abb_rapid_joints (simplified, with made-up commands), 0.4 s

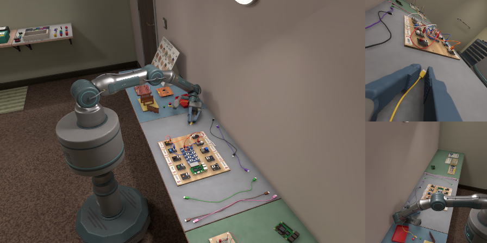R joints 8 86 44 -43 102 -48, 568 -248 20, -71 -57 -41, -68 70 20, 13. Torso joints 222. Base. Camera -438 -1294 1063, 54 60 -58, 73 -68 -3
MoveAbsJ [8.4,86.2,44.0,-43.3,102.0,-47.8], v10, fine, tool0;
g_MoveTo 13.4;
Set_torso [221.5];
Set_base [0.0,0.0,0.0];

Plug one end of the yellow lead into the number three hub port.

MoveAbsJ [8.5,86.8,43.0,-43.1,102.4,-48.6], v10, fine, tool0;
g_MoveTo 1.6;
Set_base [-0.1,-0.1,0.0];
